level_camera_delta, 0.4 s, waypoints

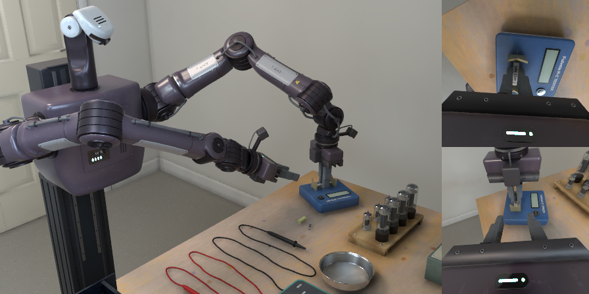R 173 604 1250, 81 44 38, 42 0 -91, 44. L 283 662 1298, -1 100 0, 32 0 -95, 9. Camera 708, -1 38 92, 100 3 0

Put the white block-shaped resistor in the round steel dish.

R508505504 L478500496497480498491
